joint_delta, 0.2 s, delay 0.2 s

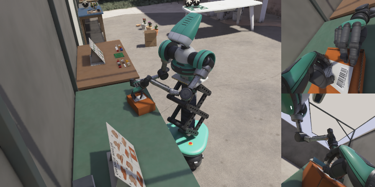R joints -2 14 22 95 119 -94 -87, 376 -203 108, 24 88 -41, 11 39 91, 14, tips 17 33 124, 24 62 125, 6 62 125, -10 41 66, -22 39 60. L joints 52 3 -60 90 34 -72 12, 457 -167 88, 2 -1 -100, -58 81 -2, 33, tips 16 -22 124, 22 -71 125, 4 -71 125, -12 -72 122, -27 -74 109. Torso joints 251. Base. Camera 1371 1163 1122, -49 -69 -53, -78 62 -8

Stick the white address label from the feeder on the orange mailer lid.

R532603577477550451581502t498498500i500500500m500500500r500501499l500500500 L496501496490501502496479t500484497i499507499m500502500l500500500
